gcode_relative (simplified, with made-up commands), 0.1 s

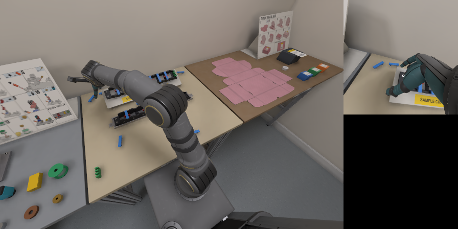R 601 238 966, 14 39 -91, 94 -33 1, 47, tips 13 -2 104, 13 80 106, 5 36 62. Base. Head -27 52. Camera 7 124 1375, 55 -29 -78, -46 -89 0

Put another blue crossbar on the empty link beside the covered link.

G91 G1 X15.2 Y12.7 Z-12.0 A2.1 B-0.9 C-2.5 S46.9
